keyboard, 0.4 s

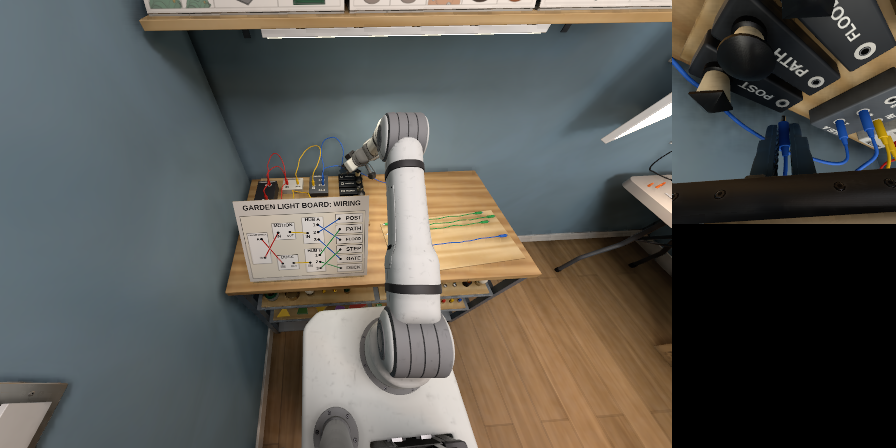R 35 683 816, -48 78 40, -64 0 -77, 11. Base. Camera 772, 0 80 59, 100 0 0

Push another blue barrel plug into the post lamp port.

> a1 f16 x11
